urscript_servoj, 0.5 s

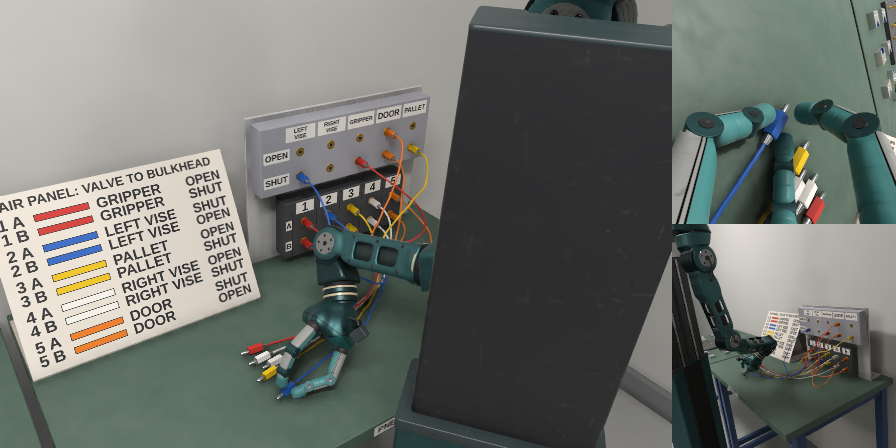R joints -71 5 74 33 -111 -39, 1 313 20, -75 35 -56, 11 90 42, 21, tips 0 -18 152, 17 10 153, -17 10 152. Torso joints 827. Base. Camera -675 63 739, 83 23 -50, 29 -96 5
servoj([-1.2357, 0.0849, 1.2860, 0.5788, -1.9381, -0.6757])
rq_move(218)
set_thumb([0.000, -0.018, 0.152])
set_index([0.017, 0.010, 0.153])
set_middle([-0.017, 0.010, 0.152])
set_torso([0.827])
set_base([0.000, 0.000, 0.0000])

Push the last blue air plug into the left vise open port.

servoj([-1.2408, 0.1005, 1.2267, 0.5710, -1.9027, -0.6917])
rq_move(255)
set_thumb([0.000, -0.006, 0.148])
set_index([0.001, 0.001, 0.146])
set_middle([-0.005, 0.003, 0.146])
set_base([0.000, 0.000, 0.0001])
